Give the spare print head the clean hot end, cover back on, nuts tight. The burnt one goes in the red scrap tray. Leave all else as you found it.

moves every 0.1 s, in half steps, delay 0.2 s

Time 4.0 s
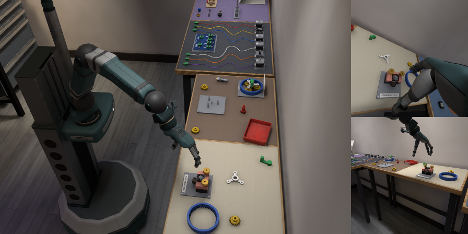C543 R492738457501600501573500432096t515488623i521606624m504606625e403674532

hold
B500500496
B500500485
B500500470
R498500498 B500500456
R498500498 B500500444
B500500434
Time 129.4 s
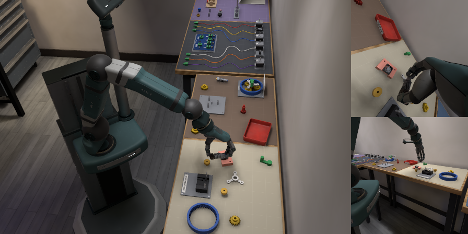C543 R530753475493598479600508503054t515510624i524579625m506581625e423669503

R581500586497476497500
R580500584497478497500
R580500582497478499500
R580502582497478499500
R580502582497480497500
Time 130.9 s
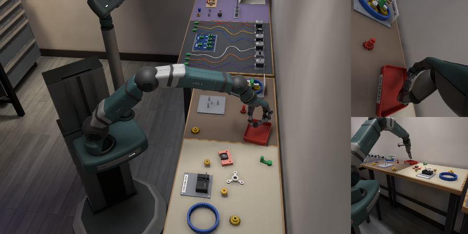C543 R574760518505596473591507541054t515510624i524579625m506581625e460692513

R500504500
hold
R498500501
hold
R500500500
hold
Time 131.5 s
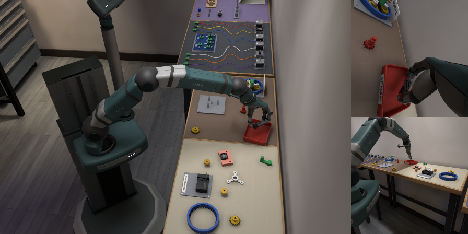C543 R574761518505596473591507541054t515510624i524579625m506581625e460692513

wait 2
R497510499499498498500
R495520498498498496500
R495530498499498494500
R496534500
R498532501
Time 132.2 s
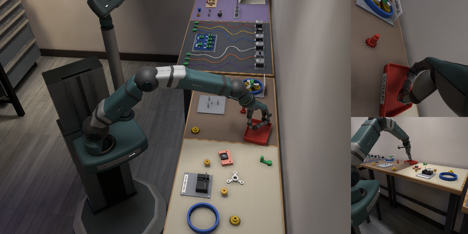C543 R574765518508596472591505542054t515510624i524579625m506581625e459691513

R500526500
R500520500
R498514501
hold
R500500500
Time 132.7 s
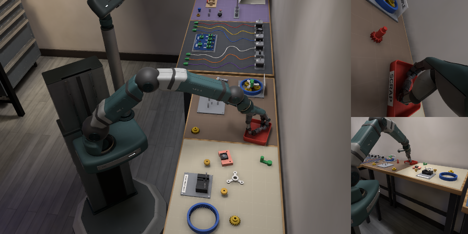C543 R573772518508596472591504542054t515510624i524579625m506581625e460692513

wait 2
R499500498t500504500i500498500
Rt500501500i500499500m500499500
Rt500499500i500501500m500501500
Rt500497500i500503500m500503500
Rt500495500i500506500m500506500
Rt500495500i500509500m500506500
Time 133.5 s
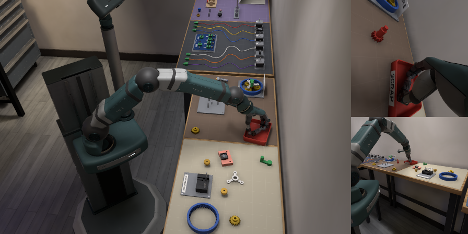C543 R573772518508596472591504542056t515509624i524579625m506581625e460692513

Rt500498500i500509500m500504500
R500500500i500507500
Rt500501500i500504500
hold
hold
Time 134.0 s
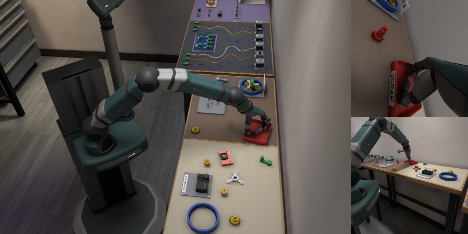C543 R573772518508596472591504542068t515505624i524590625m506587625e460692513

Ri500499500
hold
Ri500498500
hold
Ri500498500
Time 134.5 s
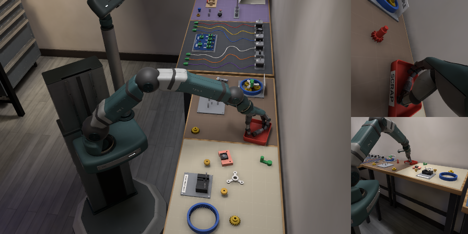C543 R573772518508596472591504542068t515506624i524590625m506587625e460692513

Ri500498500
Ri500498500
hold
Ri500498500
hold
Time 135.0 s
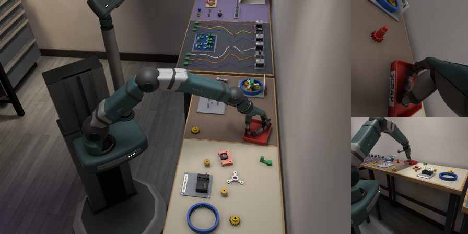C543 R573772518508596472591504542067t515506624i524588625m506587625e460692513

hold
hold
Ri501500500
hold
hold
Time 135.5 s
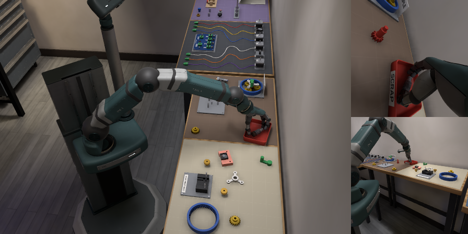C543 R573772518508596472591504542066t515506624i524587625m506587625e460692513

hold
hold
Ri500501500
hold
hold
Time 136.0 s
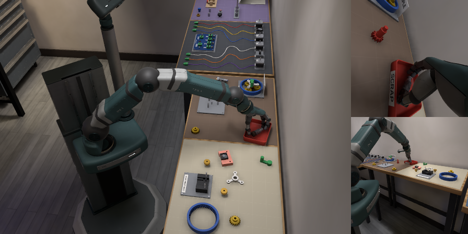C543 R573772518508596472591504542066t515506624i524587625m506587625e460692513

hold
hold
hold
hold
hold
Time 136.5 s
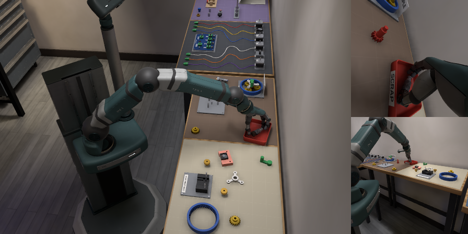C543 R573772518508596472591504542066t515506624i524587625m506587625e460692513

Ri499501500
hold
hold
hold
hold
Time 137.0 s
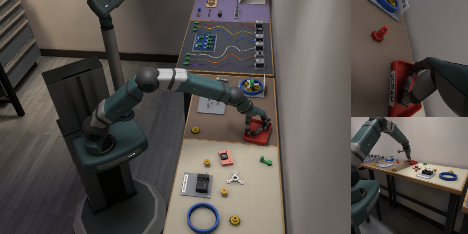C543 R573772518508596472591504542067t515506624i523588625m506587625e460692513

Ri501500500
hold
hold
hold
hold
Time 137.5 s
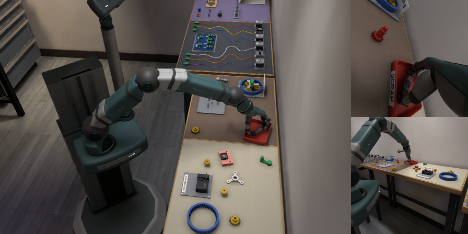C543 R573772518508596472591504542067t515506624i524588625m506587625e460692513

hold
hold
hold
hold
hold
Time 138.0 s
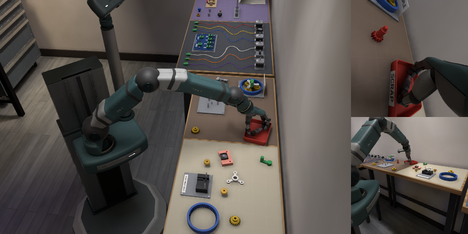C543 R573772518508596472591504542067t515506624i524588625m506587625e460692513

hold
hold
hold
Ri500499500
hold
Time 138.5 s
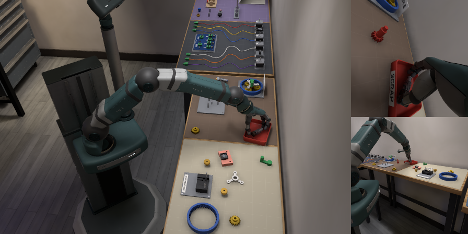C543 R573772518508596472591504542067t515506624i524588625m506587625e460692513

R500496500i500499501
R500484500
R500468500
R499452498i500500499
R500442500
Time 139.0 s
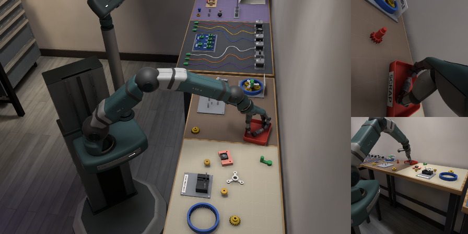C543 R574767518508596472591504542066t515506624i524587626m506587625e460692513

R500438504
R502442514500498500500i500501500
R504452527500496500500
R506462541500492500500
R510470555500490500500
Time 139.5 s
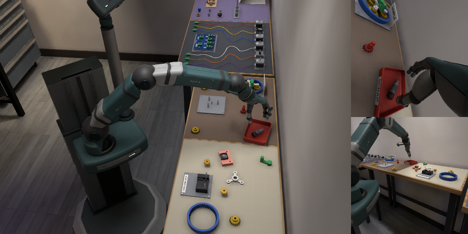C543 R574754521509596472590504543067t515506624i524587625m506587625e457689514

R511476563500490500500
R512480569500490500500
R509480564500490500500
R507484549500492500500
R505490531
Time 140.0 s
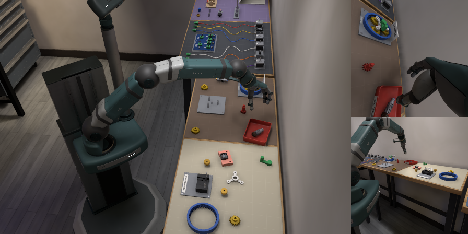C543 R577747537511596473586504551067t515506624i524587625m506587625e460693520

R502496514
hold
hold
hold
B498500500
B492500499
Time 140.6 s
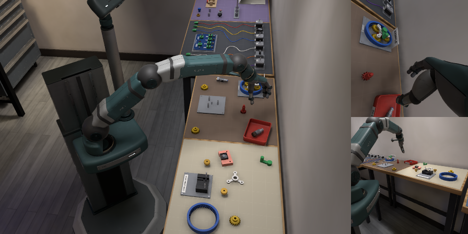C543 R578746541512596473585504553067t515506624i524587625m506587625e462695521

B482500498
B471500497
B461500497
B452500496
B444500495
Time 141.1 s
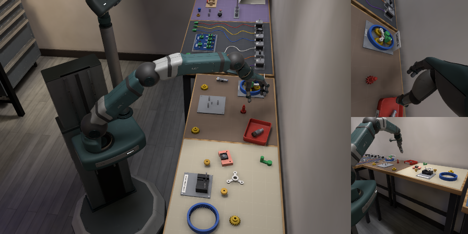C543 R573746548512596473585504552067t515506624i524587625m506587625e456695531

B438500494
B434500494
B432501493
B432501493
B433500495
